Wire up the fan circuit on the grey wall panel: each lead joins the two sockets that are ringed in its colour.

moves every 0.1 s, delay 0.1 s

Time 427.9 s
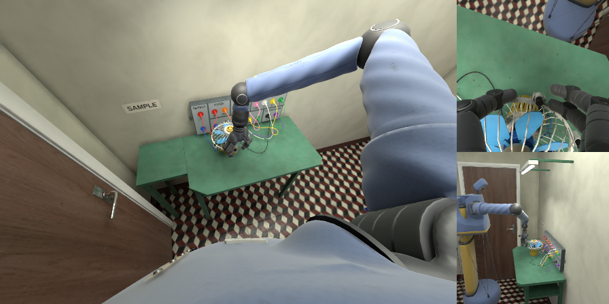C553 R514674384500600500414500450056t500460665i515538666m485539666e611541376 E488553

R495498509t500500499e494497502
R495498510
R495499508
R496499506
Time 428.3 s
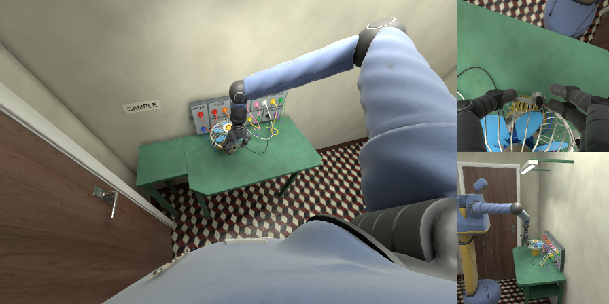C553 R513675388500600500414500449056t500460665i515538666m485538666e608540377 E488553

R497498504
Rm500499500
hold
hold
R503495491t500493510i500504510m500503511
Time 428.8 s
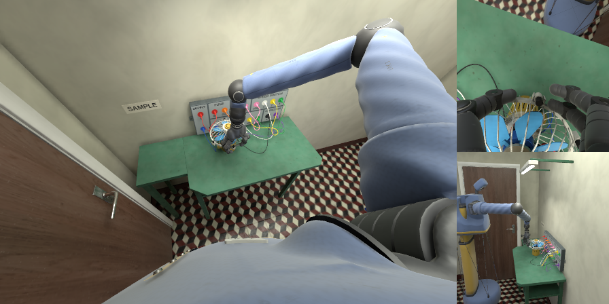C553 R512675390500600500414500449056t500460664i515538666m485538666e608540377 E488553

R507491483t500488514i500510512m500510515
R512489479t500492510i500508509m500509510
R517488480m500504502
R527486485501500500500t500501500
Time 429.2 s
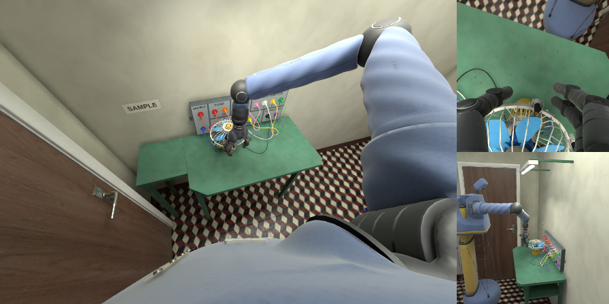C553 R516672383500600500414500449077t500449677i515548678m485548679e615538374 E488553

R536483491e540490479
R546481495501500501500e549489471
R551480496501500501500e555492465
R553480497502500501500e556494461
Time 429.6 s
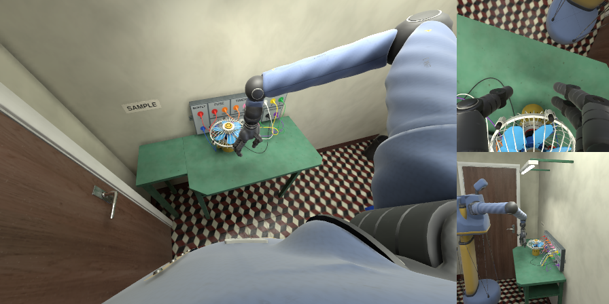C553 R533664381498600502414500449075t500450677i515548678m485548678e635533363 E488553

R553480497e555496458
R553480497501500500500e553499455
R553480497502500500500e551502452
R553479497502500500500e548503450
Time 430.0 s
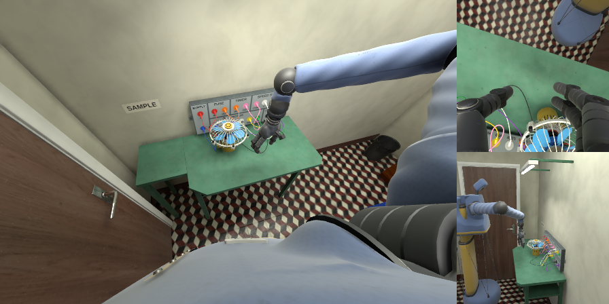C553 R555656380496600505414499449075t500450677i515548678m485548678e657532344 E488553

R553480497502500500500e545506448
R551481497e542510448
R547482498501500500500e536511451
R537485499501500500500e526509461
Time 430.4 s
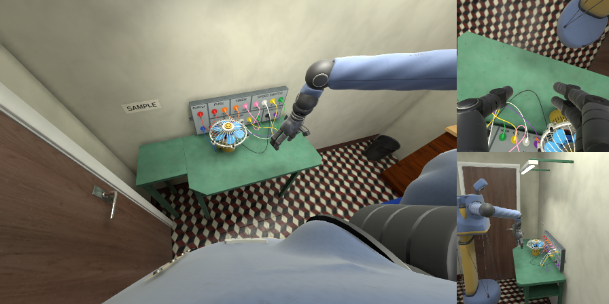C553 R575649380495600507414499449075t500450677i515548678m485548678e672534327 E488553

R526489499
R516492499501501499500
R509495499
hold
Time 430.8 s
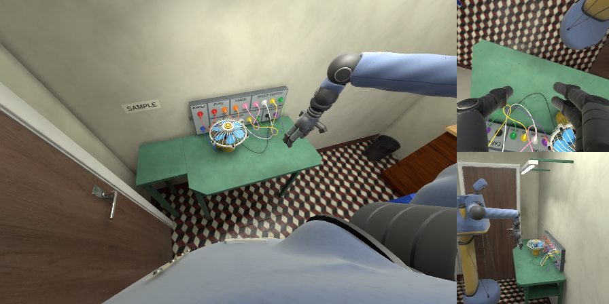C553 R588644381494600508414499449075t500450677i515548678m485548678e680537315 E488553

R500498499
hold
hold
hold
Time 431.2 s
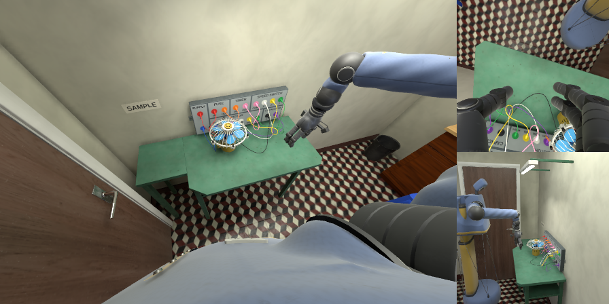C553 R589644380495600509414500450075t500450677i515548678m485548678e681538314 E488553

hold
hold
hold
hold
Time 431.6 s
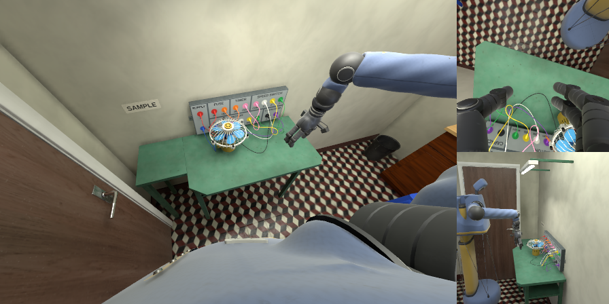C553 R589644380495600509414500450075t500450677i515548678m485548678e680538314 E488553

hold
hold
hold
hold
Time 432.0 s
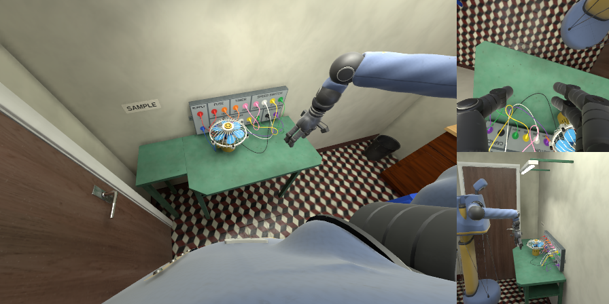C553 R589644380495600509414500450075t500450677i515548678m485548678e680538314 E488553

done
